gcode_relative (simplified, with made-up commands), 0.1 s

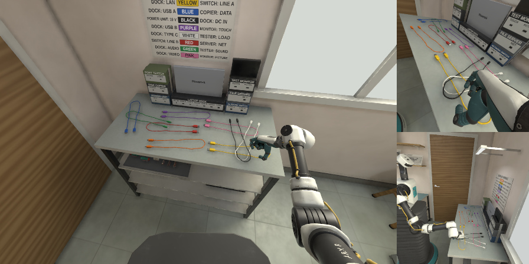R 540 -275 856, -15 30 -94, 89 46 0, 29, tips 16 15 109, 16 73 108, 6 44 74, -10 40 66, -21 39 60. Base. Head 1 46. Camera 78 -3 1499, 68 2 -73, 2 -100 0

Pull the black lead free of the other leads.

G91 G1 X-0.5 Y2.9 Z-7.1 A0.0 B-0.5 C0.2 S14.4
M100 (thumb) 0.4 2.2 -0.6
M100 (index) 0.2 -2.1 -0.3
